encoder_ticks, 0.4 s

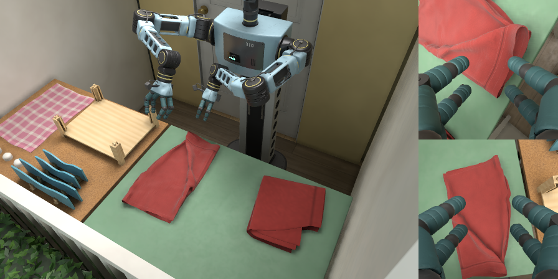R joints 116 44 -105 109 -103 75 -14, 559 -161 352, 55 -4 -83, -15 -99 -5, 48, tips 19 -31 131, 19 33 131, -19 34 132, -19 -33 131. L joints 86 -9 -110 115 -136 93 -30, 324 -106 161, 61 -10 -79, -76 -37 -54, 40, tips 19 28 131, 19 -28 131, -19 -28 131, -19 28 131. Torso joints 743. Base. Camera 1282 577 1282, -56 -38 -74, -51 86 -6
3372,2550,852,3288,875,2898,1893,48,19,-31,131,19,33,131,-19,34,132,-19,-33,131,3030,1949,796,3356,506,3106,1705,40,19,28,131,19,-28,131,-19,-28,131,-19,28,131,743,0,0,2048

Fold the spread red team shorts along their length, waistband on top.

3359,2605,851,3331,891,2895,1937,35,19,-26,131,19,27,131,-19,26,131,-19,-27,130,2991,2088,825,3437,502,3106,1864,40,19,28,131,19,-28,131,-19,-28,131,-19,28,131,743,0,0,2048
